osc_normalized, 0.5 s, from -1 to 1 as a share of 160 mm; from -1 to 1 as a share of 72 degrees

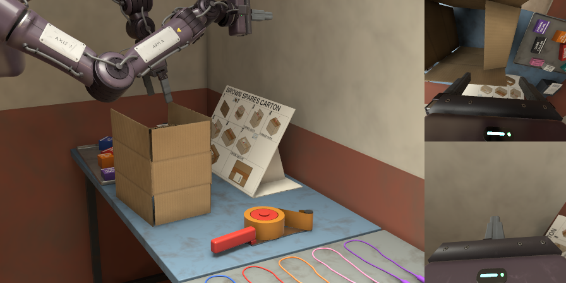R 799 19 1369, 96 28 -10, -2 -27 -96, 0. L 508 151 1136, 24 6 -97, -27 96 -1, 110. Base. Camera 204 -1516 1511, 26 92 -30, 96 -27 -1

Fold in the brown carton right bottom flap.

[-0.441, 0.062, -0.703, -0.016, 0.324, 0.292, 1.00, -0.001, -0.002, 0.001, 0.000, 0.000, 0.000, -1.00, 0.000, 0.000, 0.000]
